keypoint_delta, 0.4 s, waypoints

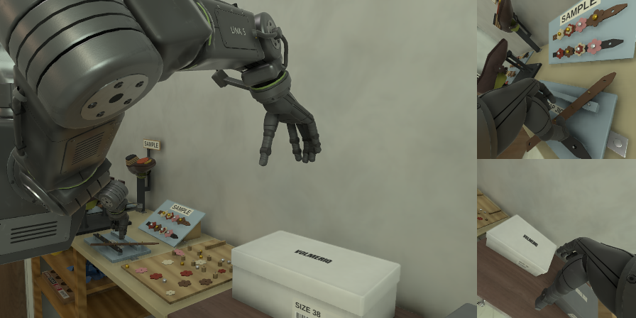R 79 76 614, 0 100 0, 73 0 68, 81, tips 13 -10 103, 18 89 104, 3 90 105, -11 90 102, -24 88 86. L -390 442 1214, 1 100 0, 17 0 -99, 17, tips 14 -19 90, 14 -60 91, 5 -37 62, -9 -33 56, -18 -33 50. Base. Camera 494, 0 13 99, 100 -2 0

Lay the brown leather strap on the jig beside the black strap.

R500500500500500500500500500 L502528499502500497497499505t500500500i500499500m500500499r500500500l500500500 B500500500
